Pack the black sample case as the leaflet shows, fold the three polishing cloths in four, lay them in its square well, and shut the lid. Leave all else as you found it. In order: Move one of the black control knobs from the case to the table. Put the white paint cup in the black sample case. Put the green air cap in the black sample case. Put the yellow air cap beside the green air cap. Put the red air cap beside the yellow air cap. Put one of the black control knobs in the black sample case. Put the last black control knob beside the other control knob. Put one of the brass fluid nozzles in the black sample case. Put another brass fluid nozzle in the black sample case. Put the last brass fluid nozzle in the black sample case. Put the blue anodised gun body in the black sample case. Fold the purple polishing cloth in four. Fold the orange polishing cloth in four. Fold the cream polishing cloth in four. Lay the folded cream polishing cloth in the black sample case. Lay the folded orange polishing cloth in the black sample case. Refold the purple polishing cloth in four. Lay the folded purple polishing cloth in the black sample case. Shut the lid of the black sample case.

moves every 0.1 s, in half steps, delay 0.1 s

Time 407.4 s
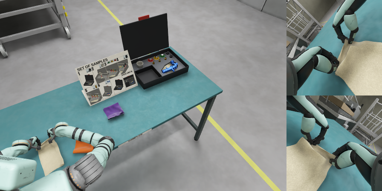C548 R348791415476596485426492567000t514538602i518547604m503545603e447754384 L331790401506600501526500403000t513466603i518453605m504453605e290730320

Ri499489496 L500476500t500505500i499497499m500496500
L501482497t500506500i499495500m500494500
Rm500497499 L503488497t500503500i500498500m500497500
Rt501511495 L505490496t500507500i500494500m500493500
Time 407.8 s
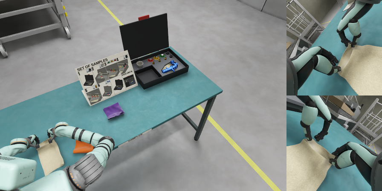C548 R348790415476596485426492567000t514538602i519546605m503545603e447754384 L331785402505600502526501403012t513473604i517448605m504448605e289728320

L504490494t500503500i500497500m500497500
L503492495t500508500i500492500m500492500
L503494497t500510500i500490500m500491500
L503494497m500492500
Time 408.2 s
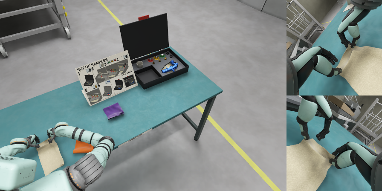C548 R348790415476596485426492567000t514538602i519546605m503544603e447754384 L331784401505600502526501403023t512479604i518443605m504442605e289727320

hold
hold
hold
hold
hold
